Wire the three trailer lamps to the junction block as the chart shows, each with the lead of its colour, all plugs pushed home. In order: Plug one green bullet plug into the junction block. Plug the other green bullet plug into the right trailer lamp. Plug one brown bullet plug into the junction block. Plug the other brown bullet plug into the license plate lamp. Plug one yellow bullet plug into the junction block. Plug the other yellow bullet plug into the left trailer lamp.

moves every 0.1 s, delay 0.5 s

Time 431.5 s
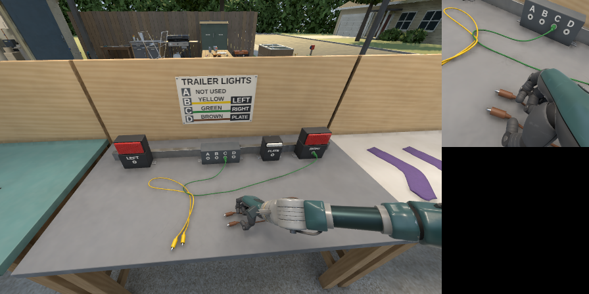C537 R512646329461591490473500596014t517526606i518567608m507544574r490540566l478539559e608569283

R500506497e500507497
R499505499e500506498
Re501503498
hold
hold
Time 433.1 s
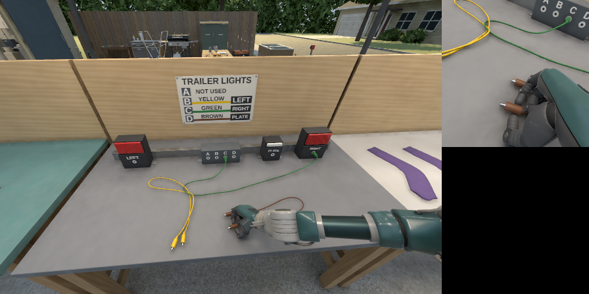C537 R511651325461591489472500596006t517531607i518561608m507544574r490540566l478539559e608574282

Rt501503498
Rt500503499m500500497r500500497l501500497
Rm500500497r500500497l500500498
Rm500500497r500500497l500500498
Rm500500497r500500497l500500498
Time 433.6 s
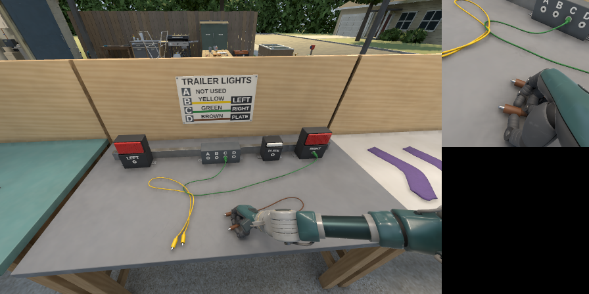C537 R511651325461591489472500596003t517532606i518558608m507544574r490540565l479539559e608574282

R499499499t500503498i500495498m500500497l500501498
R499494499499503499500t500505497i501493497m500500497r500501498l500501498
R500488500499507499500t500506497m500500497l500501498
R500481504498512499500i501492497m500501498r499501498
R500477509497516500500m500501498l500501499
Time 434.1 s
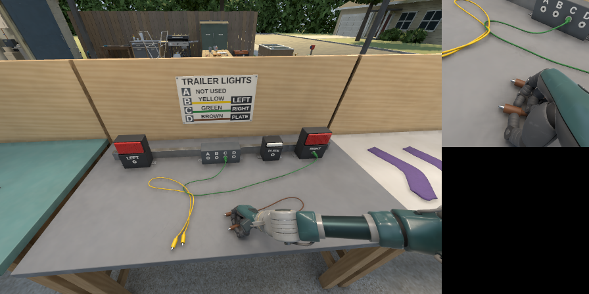C537 R511651325461591489472500596002t518533606i519558607m507544568r490540560l479539555e608574282

R500476515496518500500
R501478520496519500500r500501499l500501499
R502481524496519500500
R502484527496519500500
R502488528496519500500
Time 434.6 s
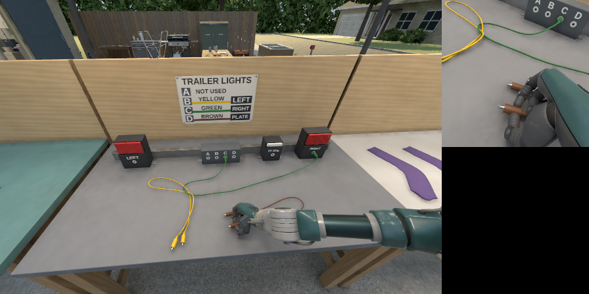C537 R511646327460591492484502599002t518534606i518557608m507544564r490541557l478541552e608572283

R502490529496519500500
R502492529497519501500
R502494529497520501500
R502496529497520501500
R501496530497519501500e483497517
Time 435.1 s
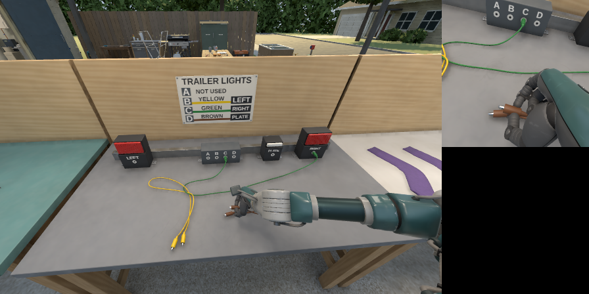C537 R512636339458591499518509598002t518534606i518557608m507545563r490542556l478542551e603570289

R501497530497519502500
R502499530497519502500
R502501530497519502500
R502501530497519502500
R501502530497519503500
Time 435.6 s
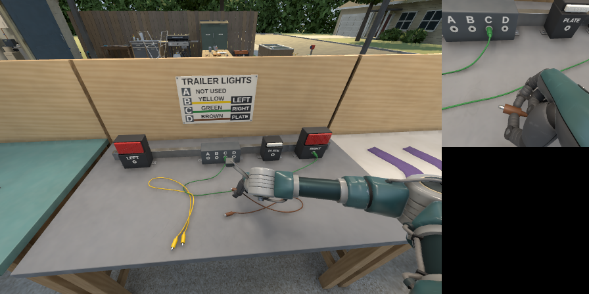C537 R514633355458590508550516585002t518534606i518557608m507545563r490542556l478542551e595570298

R501503530498519503500
R501504529498519503500
R501505529498519503500
R501507529498519503500
R500509529499519503500
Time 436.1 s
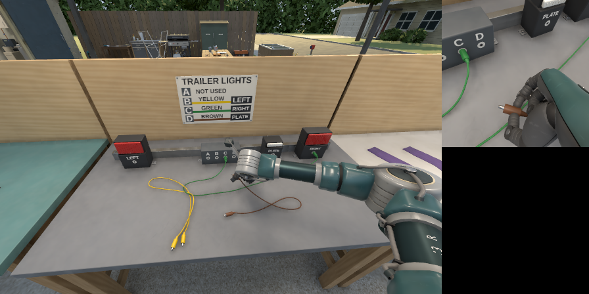C537 R515633370459590516572522566002t518534606i518557608m507545563r490542556l478542551e587570304

R500510527499520503500
R499511524499519503500
R499510518500517503500
R499509511500514502500
R499505504500509501500
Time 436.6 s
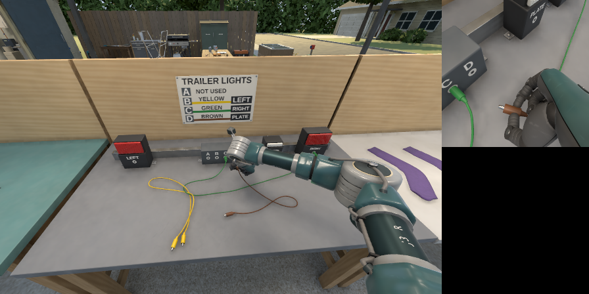C537 R516635386461588526588528537002t518534606i518557608m507545563r490542556l478542551e575573311

R499501500
hold
hold
hold
hold
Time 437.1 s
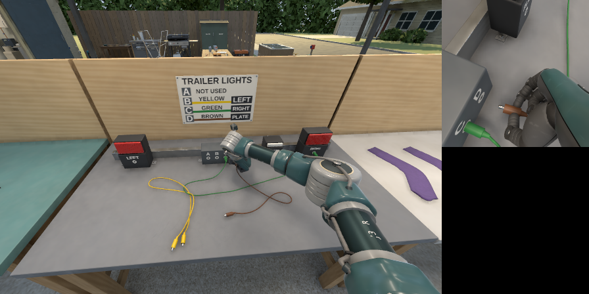C537 R517641398466587537594534506002t518534606i518557608m507545563r490542556l478542551e560577315

R498500507499503500500
R497500513498505500500
R496500513498504500500
R497499510
R499499508
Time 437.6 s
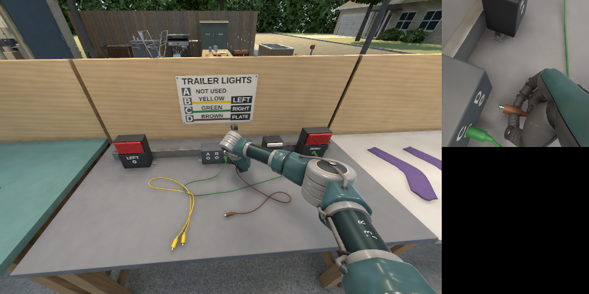C537 R517641398467586538594534505002t518534606i518557608m507545563r490542556l478542551e560577315

R499499507
Ri502492495r500501499
hold
R499499501
hold
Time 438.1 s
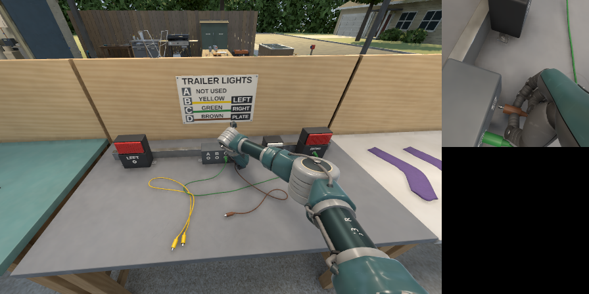C537 R516641404469587537594534500002t518534606i518557608m507545563r490542556l478542551e552577317

hold
R498499502t501508496i501490494r500500501
R497499504t503515492i503484489m500500501l501499501
R497499505t504522487i505479484
R497499507i505478484
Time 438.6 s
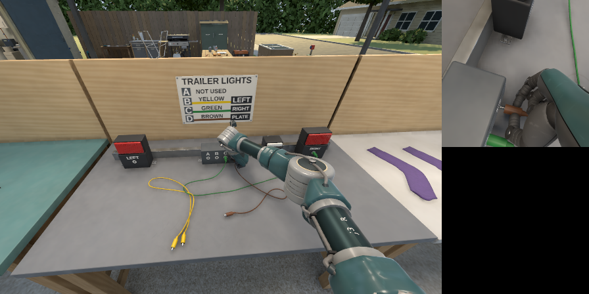C537 R516642406469587537594534500002t517534606i519557608m507545563r490543556l478542551e550577318

R497499508i505477483r500500499l500501499
R496499509501501500500t506522487i505478484m500500499
R496499507500502500500t506522486
R496499508500503500500
R496499508501503500500
